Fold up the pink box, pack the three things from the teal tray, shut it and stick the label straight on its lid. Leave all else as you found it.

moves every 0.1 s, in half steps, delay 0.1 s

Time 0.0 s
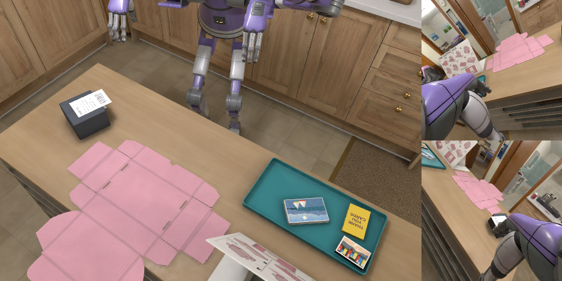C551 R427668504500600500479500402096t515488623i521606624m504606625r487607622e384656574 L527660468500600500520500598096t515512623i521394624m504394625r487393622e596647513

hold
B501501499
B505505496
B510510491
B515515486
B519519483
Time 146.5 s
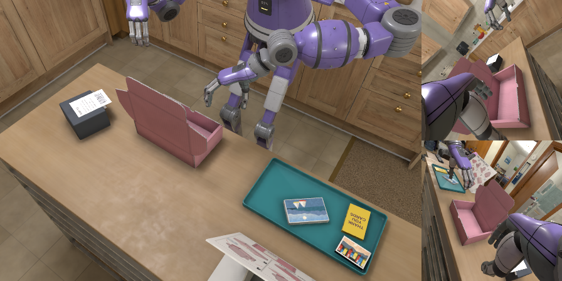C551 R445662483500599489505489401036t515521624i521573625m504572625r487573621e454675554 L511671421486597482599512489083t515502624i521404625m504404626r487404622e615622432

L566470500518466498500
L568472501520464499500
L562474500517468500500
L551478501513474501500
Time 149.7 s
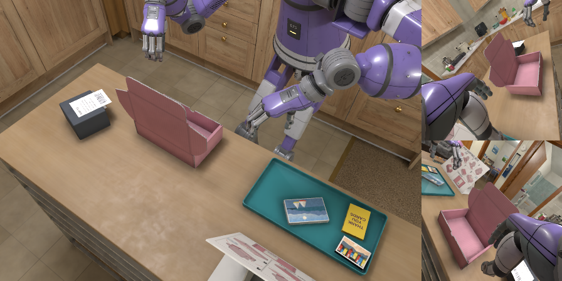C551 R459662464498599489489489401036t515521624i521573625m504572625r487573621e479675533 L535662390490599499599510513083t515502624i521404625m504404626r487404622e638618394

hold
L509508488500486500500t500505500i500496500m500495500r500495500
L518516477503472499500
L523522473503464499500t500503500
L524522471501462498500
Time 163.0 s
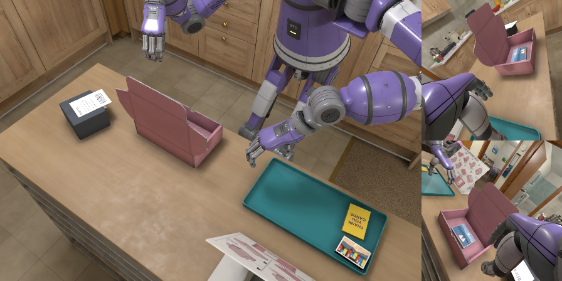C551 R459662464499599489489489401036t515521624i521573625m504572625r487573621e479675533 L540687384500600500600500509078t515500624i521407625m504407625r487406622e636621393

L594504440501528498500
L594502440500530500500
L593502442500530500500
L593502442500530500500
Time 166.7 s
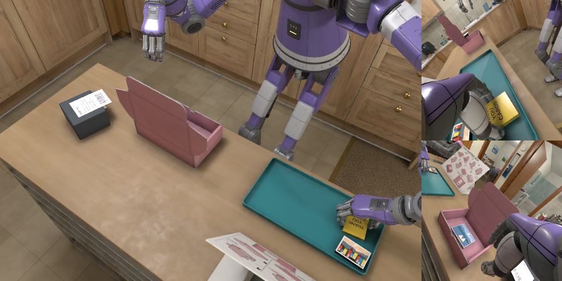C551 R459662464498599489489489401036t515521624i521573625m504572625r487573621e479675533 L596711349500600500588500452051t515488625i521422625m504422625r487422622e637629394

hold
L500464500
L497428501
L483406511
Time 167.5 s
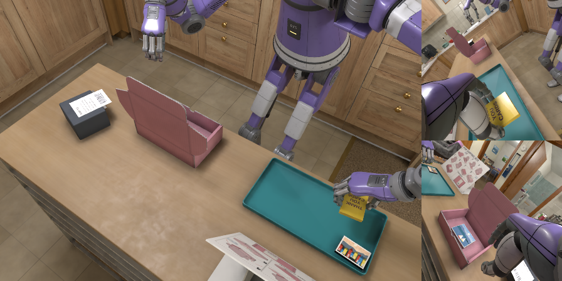C551 R459662464498599490489489401036t515521624i521573625m504572625r487573621e479675533 L587691355500600500588500452051t515488625i521422625m504422625r487422621e644622397

L401492560e483494489
L401494562e474498484
L403494563502504501500
L403494561
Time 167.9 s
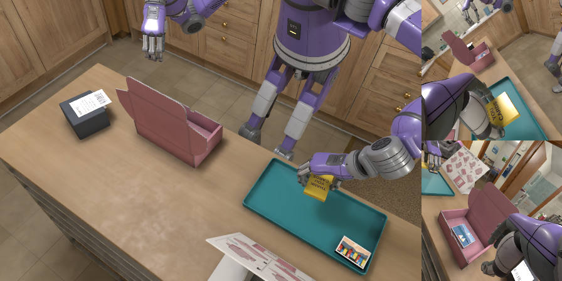C551 R459662464498599490489489401036t515521624i521573625m504572625r487573621e479675533 L566689367501600500587499450051t515488625i521422625m504422625r487422621e641621396

L401494562t499481497
L403494561499502502500
L404494559499504502500e439498474
L401494560e428496474
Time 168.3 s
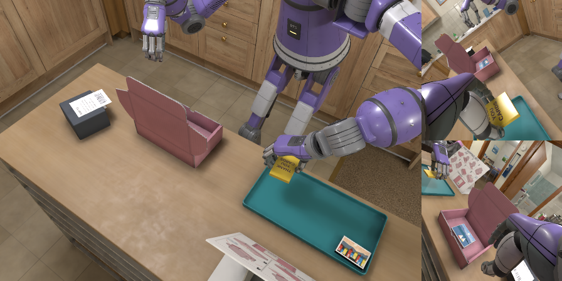C551 R459662464498599490489489401036t515521624i521573625m504572625r487573621e479675533 L545688380500600500586500448051t515488624i521422625m504422625r487422621e632622391

L402494559500502500500e425498477
L403496563500504500500e420498480
L405498562e414500484
L403496561501502503500e412498489
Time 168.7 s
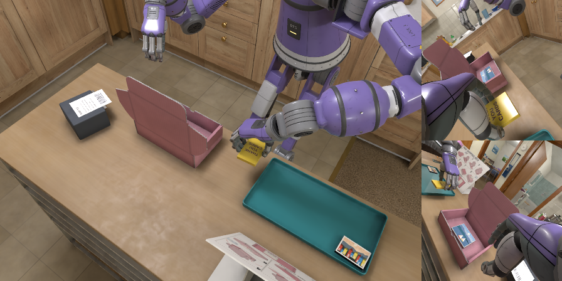C551 R459662464499599490489490401036t515521624i521573625m504572625r487573621e479675533 L525687393501600500584499446051t515488624i521422625m504422625r487422621e616621386

L401496562501502503500e405498495
L405502562500504500500e406500500
L402500565e399500506
L403500563499502502500e398500514
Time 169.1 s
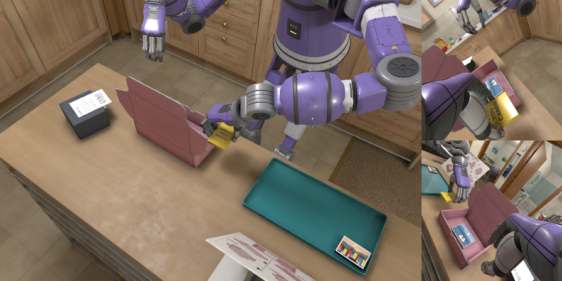C551 R459662464498599490489490401036t515521624i521573625m504572625r487573621e479675533 L504687406501600500583499444051t515488624i521422625m504422625r487422621e597621385

L403498561499502502500e401498522
L404500564e399502529
L407508563500502500500e403510535
L419534548499502502500e416526538
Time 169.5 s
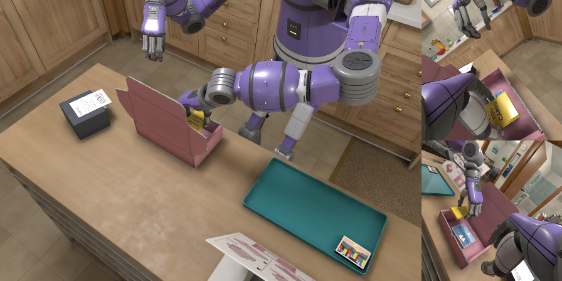C551 R459662464498599490489490401036t515521624i521573625m504572625r487573621e479675533 L484687419501600500582499443051t515488624i521422625m504422625r487422621e575621389

L438566532499502502500e434544539
L467580513e463550529
L487578499e482548519
L500564496
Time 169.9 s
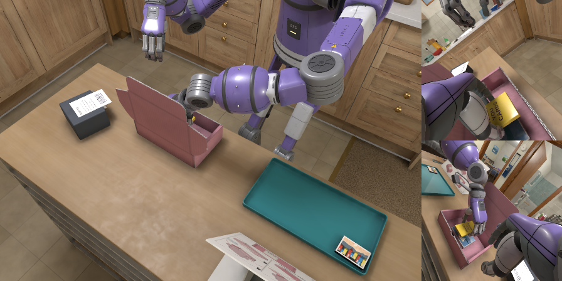C551 R459662464498599490489489401036t515521624i521573625m504572625r487573621e479675533 L473699425501600500582500442051t515488624i521422625m504422625r487422621e561628396

L501544496
L500522500
hold
hold
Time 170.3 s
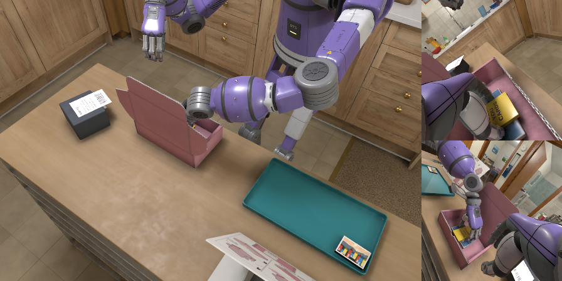C551 R459662464498599489489489401036t515521624i521573625m504572625r487573621e479675533 L473707425500600500582500442051t515488624i521422625m504422625r487422621e560635398

hold
Lt500491499i500505499m500503499r500501500
Lt499500500i500501500m500501500r500501500
Lt500501500i500499500m500499500r500499500
Lt500501500i500498500m500498500r500498500
Lt500501500i500497500m500497500r500497500
Lt500502500i500497500m500497500r500497500
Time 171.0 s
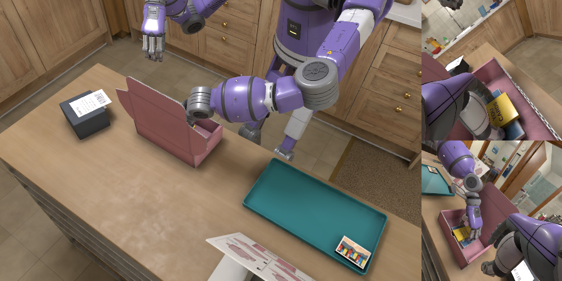C551 R459662464499599489489489401036t515521624i521573625m504572625r487573621e479675533 L473707425500600500582500442055t515490624i521421625m504421625r487421621e560635398

Lt500507500i500491500m500492500r500491500
Lt500505500
Li500495500
Lt501500500m500498500
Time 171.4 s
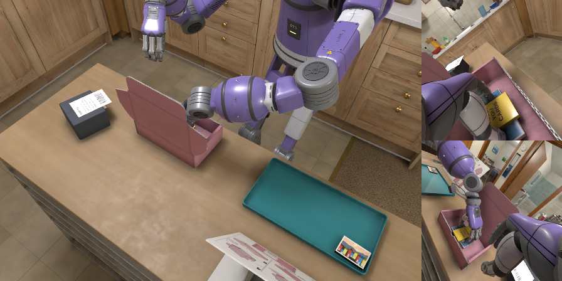C551 R459662464499599489489489401036t515521624i521573625m504572625r487573621e479675533 L473707425500600500582500442068t514496624i521412626m504413625r487413621e560635398

L500482500
L502450501
L506418500e514446482
L511400498500496500500e519434478
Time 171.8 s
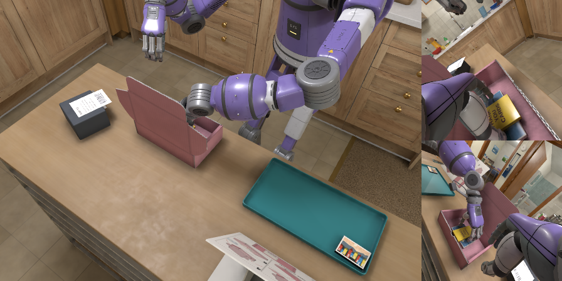C551 R459662464499599490489489401036t515521624i521573625m504572625r487573621e479675533 L473703425500600500582500442069t515496624i521411626m504412625r487411621e561632397

L532412484500488500500t500502500i500497500m500497500r500497500e541434471
L562446462500474500500e573446462
L584478444500466500500e595456460
L592496439503462499500e599466465
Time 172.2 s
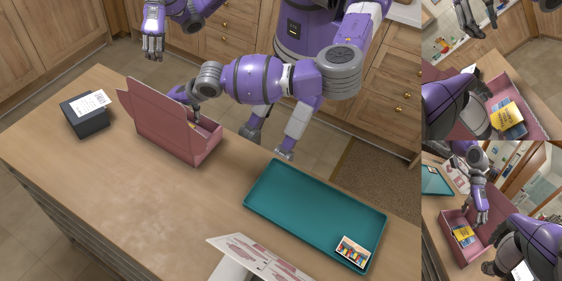C551 R459662464499599489489489401036t515521624i521573625m504572625r487573621e479675533 L480686421500600499587500450073t515497624i521409626m504409625r487409621e569619391

L592502439503460499500
L591504441501460498500
L591504443500462500500
L591502441500462500500
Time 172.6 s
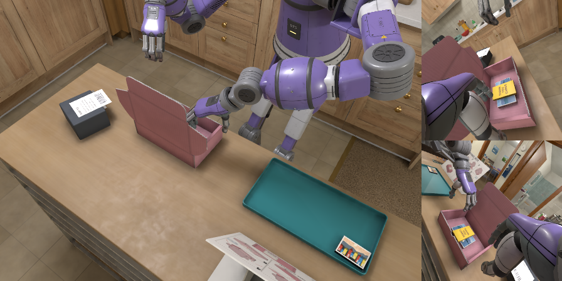C551 R459662464499599489489489401036t515521624i521573625m504572625r487573621e479675533 L499686408500600500597500477074t515497624i521408626m504409625r487409621e591614385

L591504437501462498500e603500501
L589504436501462498500e600500509
L586502433501464498500e593504515
L586502428501466498500e591506520
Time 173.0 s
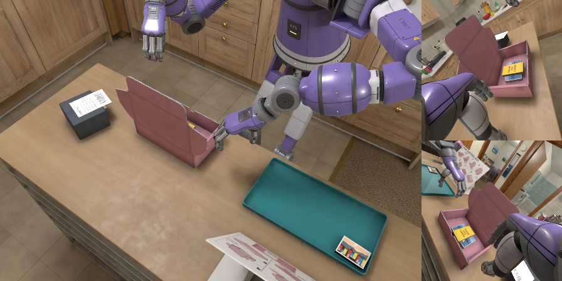C551 R459662464499599489489489401036t515521624i521573625m504572625r487573621e479675533 L518686396500600500600500504074t515497624i521408626m504409625r487409621e612614385

L583504425500470500500e583508524
L582502422498470499500
L580502422499472497500
L579500419501474498500
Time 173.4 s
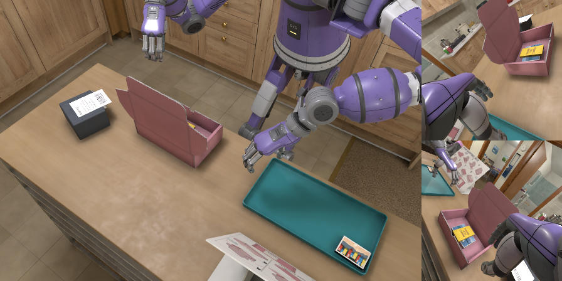C551 R459662464499599490489489401036t515521624i521573625m504572625r487573621e479675533 L536687380500600500596500527074t515497624i521408626m504409625r487409621e631616390

L579502419500474500500
L579502419500474500500
L576502420500474500500
L577500418498472499500
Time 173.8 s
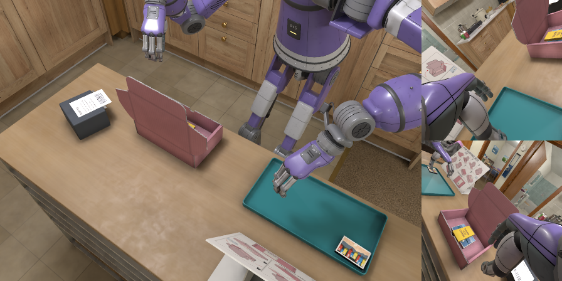C551 R459662464499599489489489401036t515521624i521573625m504572625r487573621e479675533 L553687363500600500589500545074t515497624i521408626m504409625r487409621e642618396

L579502419498472499500
L579502419500472500500
L579502417500474500500
L576500420498474499500
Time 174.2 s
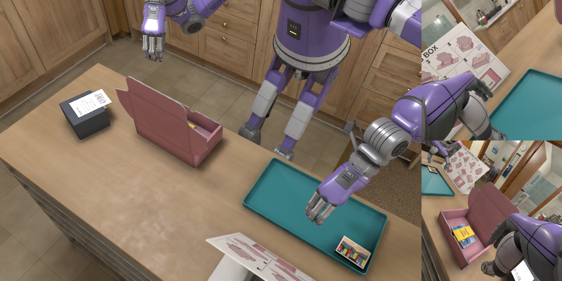C551 R459662464499599489489489401036t515521624i521573625m504572625r487573621e479675533 L569687346500600500578500562074t515497624i521408626m504409625r487409621e648619400

L572508425498474499500
L565524431501476498500
L547536450500484500500
L522544476e487498489
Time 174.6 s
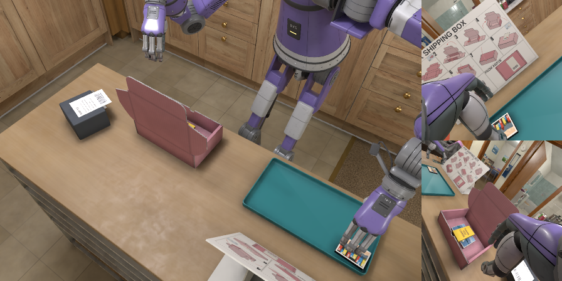C551 R459662464498599489489489401036t515521624i521573625m504572625r487573621e479675533 L585690330500600501566500575074t515497624i521408626m504409625r487409621e649619400

L507536494498498499500
L498516499
hold
hold
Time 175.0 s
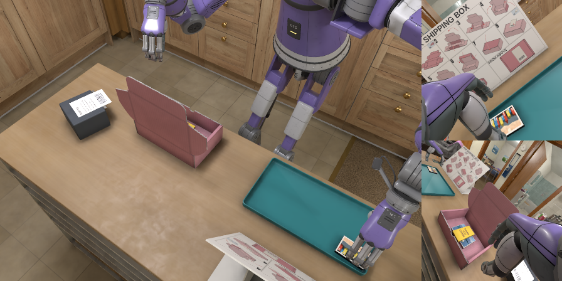C551 R459662464498599490489489401036t515521624i521573625m504572625r487573621e479675533 L587696327500600500563500577074t515497624i521408626m504409625r487409621e646619399

hold
L504520506t500495500i500504500m500505500r500505500
L509540510
L509550510i500504500
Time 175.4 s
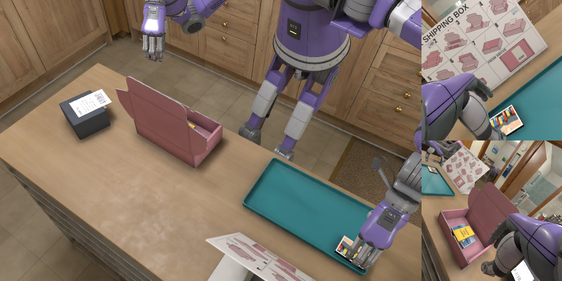C551 R459662464499599489489489401036t515521624i521573625m504572625r487573621e479675533 L588698328500600500563500577072t515496624i521409626m504410625r487410621e646620399

L507544505t500497500i500501500m500501500
L503538503t500492500i500504500m500502500
L499528502t499500500i500501500m501500500
L500518504t500502500
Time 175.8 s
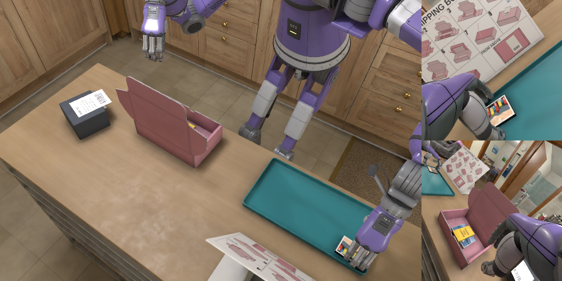C551 R459662464498599490489489401036t515521624i521573625m504572625r487573621e479675533 L589707329500600500563500577062t515490625i521413626m504414625r487413621e645621398

L503510508t500504500m500499500
L505508510
L503510508
L504510506i501501500
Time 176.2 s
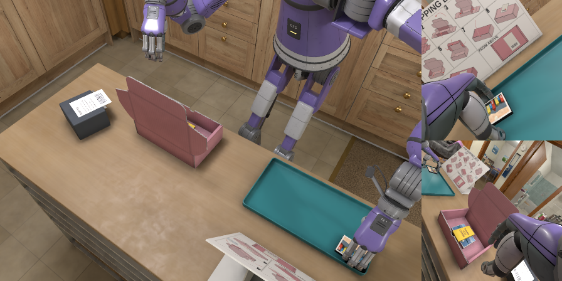C551 R459662464498599489489489401036t515521624i521573625m504572625r487573621e479675533 L589709330499600499563501577064t515492625i521413625m504413625r487413621e644622398

Lm500501500
hold
Lt500498500i500502500m500503500r500503500
Lt500492500i500508500m500508500r500509500
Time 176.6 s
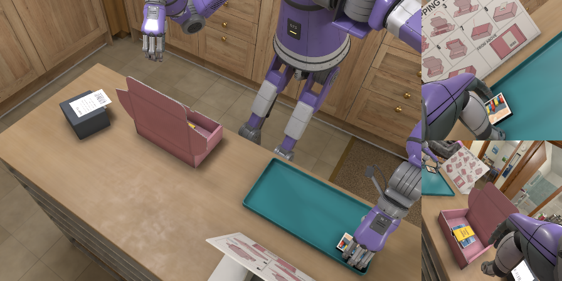C551 R459662464499599489489489401036t515521624i521573625m504572625r487573621e479675533 L590711331500600500563500577064t515492625i521414625m504414625r487413621e645622398

Lt500489500i500511500m500511500r500511500
Lt500496500i500502500m500501500r500505500
Lt500490499i499505500m500502500r500504500
Lt501483497i499508499m500503499r501502500
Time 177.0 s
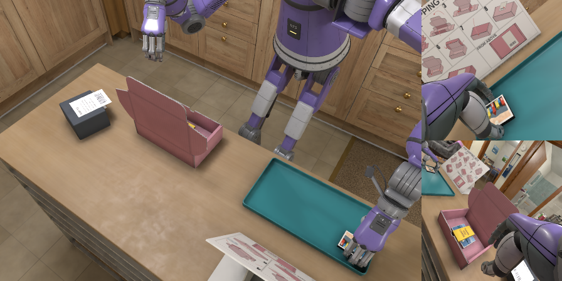C551 R459662464498599489489489401036t515521624i521573625m504572625r487573621e479675533 L590711331500600500563500577050t515486625i521422626m504421625r487423622e645622398

hold
Lt500483497i500511498m500506499r501503499
hold
hold
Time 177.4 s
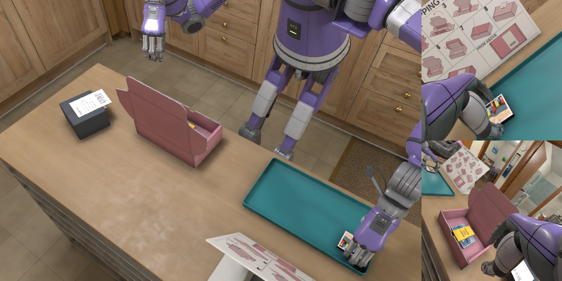C551 R459662464498599489489489401036t515521624i521573625m504572625r487573621e479675533 L590711331500600500563500577047t516484624i521422625m504421625r488422622e645622398

L500466500
L497432501
L487410510
L473412526
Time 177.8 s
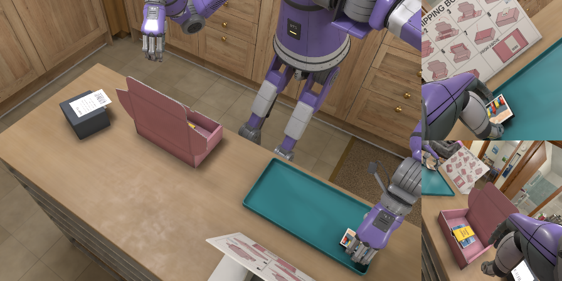C551 R459662464499599490489489401036t515521624i521573625m504572625r487573621e479675533 L590704331500600500563500577047t516484624i521422625m504422625r488423621e648621400

L450434547
L430464565
L420486574500498500500
L419494576
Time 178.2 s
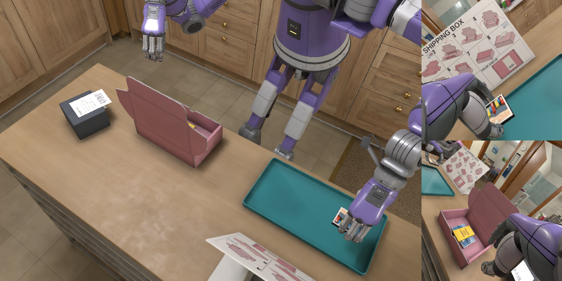C551 R459662464498599490489489401036t515521624i521573625m504572625r487573621e479675533 L580690340500600499563500577047t516484624i521422625m504422625r488423621e652620403

L418496578502498501500
L418496578
L418494578
L418496578e449490465
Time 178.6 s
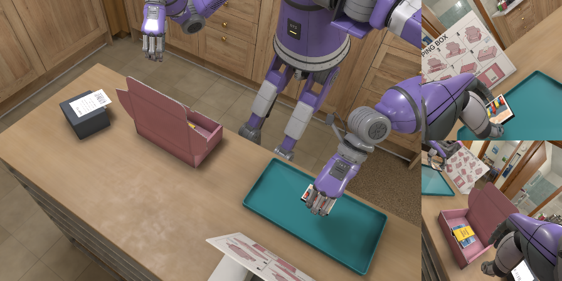C551 R459662464498599490489489401036t515521624i521573625m504572625r487573621e479675533 L563689356500600500562500578047t516484624i521422625m504422625r488423621e647619399

L418496578502498501500e437490463
L420494574
L419494576500498500500
L419496576
